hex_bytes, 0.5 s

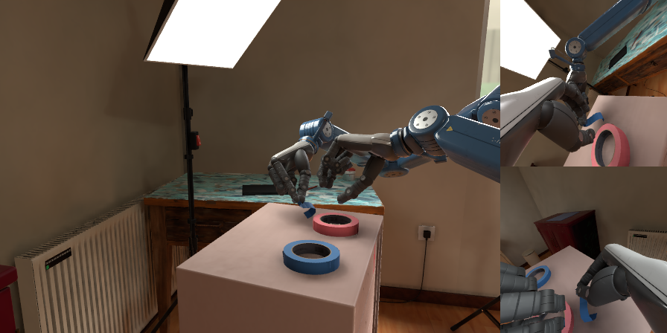R 120 258 931, 14 68 -72, -98 1 -18, 0, tips 21 58 176, 24 72 178, 9 64 88, -15 62 79, -31 59 72. L 215 231 904, -52 84 16, 43 42 -80, 42, tips 21 -35 176, 34 -99 178, 9 -98 178, -14 -57 94, -31 -55 85. Camera 1177, 0 19 98, 100 1 0

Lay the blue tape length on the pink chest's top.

69A93F8BC7F6803812FFF80080080080080080080080080080080080080080080084D6778E386D7909CDB0C800800800800800800800800800800800800800800800
